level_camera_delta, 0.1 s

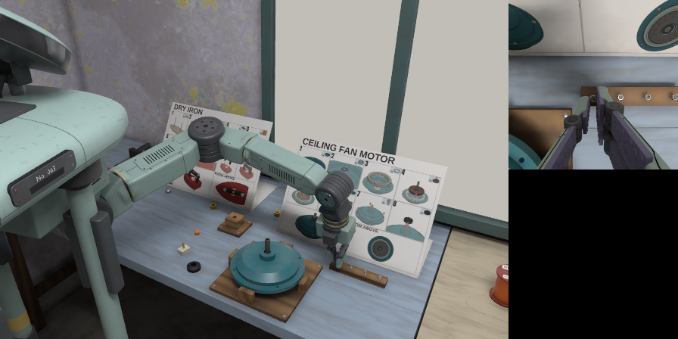R 207 741 896, 13 97 22, 86 0 -52, 8. Base. Camera 1569, -1 47 88, 100 2 0

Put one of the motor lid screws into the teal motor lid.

R495470505499509503492
